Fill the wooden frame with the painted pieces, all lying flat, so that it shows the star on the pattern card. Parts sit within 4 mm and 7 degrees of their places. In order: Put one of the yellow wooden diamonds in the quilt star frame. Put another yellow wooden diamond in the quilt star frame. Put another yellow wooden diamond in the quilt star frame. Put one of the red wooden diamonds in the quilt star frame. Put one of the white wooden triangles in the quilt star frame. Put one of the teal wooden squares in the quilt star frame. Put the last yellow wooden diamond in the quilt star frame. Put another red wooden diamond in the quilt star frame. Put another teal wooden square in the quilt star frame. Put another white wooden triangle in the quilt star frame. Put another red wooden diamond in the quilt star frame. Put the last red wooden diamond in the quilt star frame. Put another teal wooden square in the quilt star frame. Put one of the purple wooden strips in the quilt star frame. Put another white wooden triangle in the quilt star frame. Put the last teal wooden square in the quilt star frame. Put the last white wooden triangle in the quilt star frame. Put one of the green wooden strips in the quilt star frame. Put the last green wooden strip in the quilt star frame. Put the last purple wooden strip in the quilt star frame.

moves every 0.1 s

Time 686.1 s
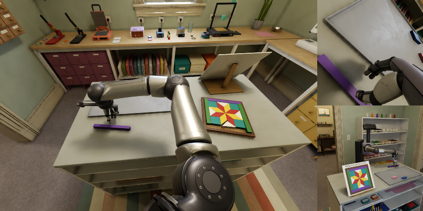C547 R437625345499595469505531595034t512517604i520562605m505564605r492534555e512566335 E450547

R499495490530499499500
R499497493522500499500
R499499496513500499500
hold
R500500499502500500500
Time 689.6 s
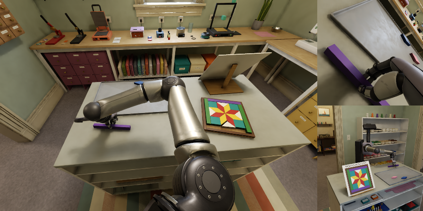C547 R436631341499598480506520598011t513527604i520551605m505551605r492534550e509567335 E450547

R501499507476500502500
R501500506476500502500
R501501507476500502500i498492497r500501499
R500502507476500502500
R500502506476500502500
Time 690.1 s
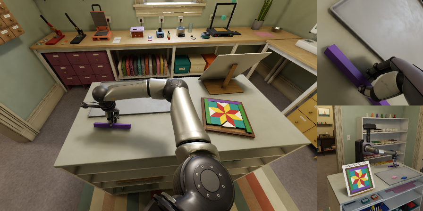C547 R437631343497584446505554584011t513527604i520551605m505551605r492535548e512570336 E450547

R500503505476500502500
R500504505478500502500r500501499
R500504504481500502500
R500504502487500501500
R501503500493500500500
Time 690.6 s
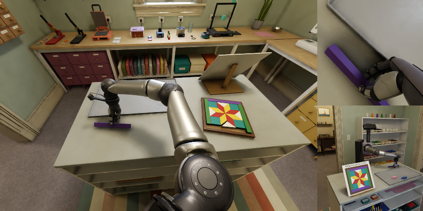C547 R437633345495564423504577564011t513527604i520551605m505551605r492536547e508575335 E450547

hold
R501502499
hold
hold
R500501497504500499500
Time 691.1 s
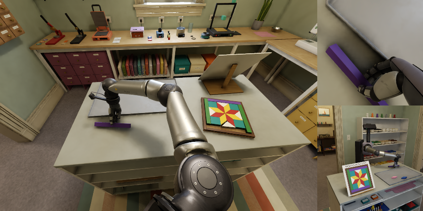C547 R437633345495562422504579562011t514527604i520551605m505550604r492536547e507575335 E450547

R500500496507500499500
R500500496509500499500
R500500497507500499500
R500500497505500500500
hold
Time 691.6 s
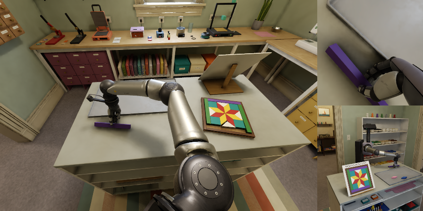C547 R437633344496569428504572569011t514527604i520551605m505550605r492536547e509573335 E450547

hold
hold
R500500499t500511497i499494499m500496499
R500500500t500504499i500498500m500499500
R501499502t500499500i500501500m500501500
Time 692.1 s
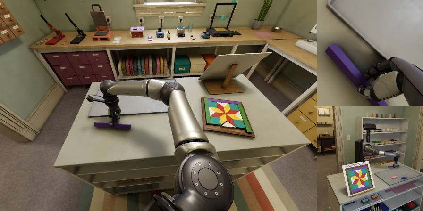C547 R437633345496570428504572570012t513526605i520551606m505550605r492536547e509573335 E450547

R501499503t500498500i500502500m500502500
R500499505i500503500m500503500
R500499505501500499500i500502500
R500499504502500499500
R500498503503500499500m500503500
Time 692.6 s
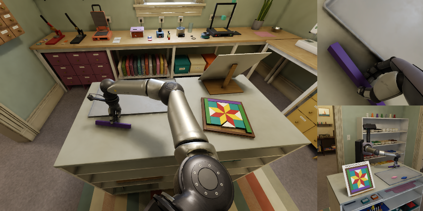C547 R437633347496571429505571571016t513524605i520554606m505552605r492536547e509573335 E450547

R500497502504500500500
R500495501506500500500t500497500i500502500m500505500e503501501
R500491500510500500500m500505500e506498501
R500487499515500499500t500497500i500504500r500499502e509492500
R500483497521500499500t500496500i500505500m500506501r500499504
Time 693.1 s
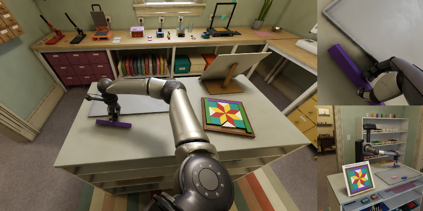C547 R437630348497580440505560580024t513521605i520557606m505558604r492535548e510571335 E450547

R500482493525500498500m500503501r500499504
R499483490529500498500t500496500i500504500m500503501r500499505
R499486488532500498500r500499504
R498490489532500498500r500499504
R499494490530500498500r500500502
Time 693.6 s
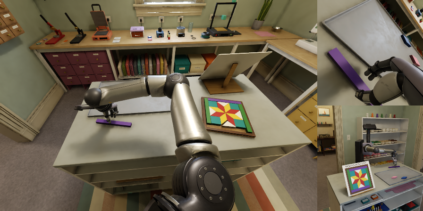C547 R437624346499598480506520598032t513517605i520561606m505561606r492534555e512564335 E450547

R499497493524500498500
R500499494517500499500
R500499497510500499500
hold
hold
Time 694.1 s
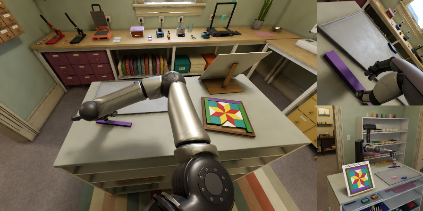C547 R437624345500600500506500600032t513517605i520562606m505561606r492534555e508562334 E450547

hold
R500506501500503500500
R500512503500505500500
R500519504500505500500e494512501
R500521503500504500500t500501500i500499500m500499500
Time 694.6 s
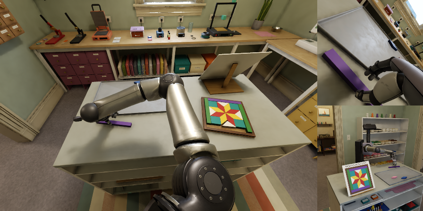C547 R437627346500600500510500599032t513517605i520562606m505561606r492534555e507564334 E450547

R500519501t500506499i500497499m500497499
R500514499t500504500i500496500m500496500
Rt500505500i500495500m500495500
Rt500503500i500496500m500495500
R500500499t500504500i500495500m500495500
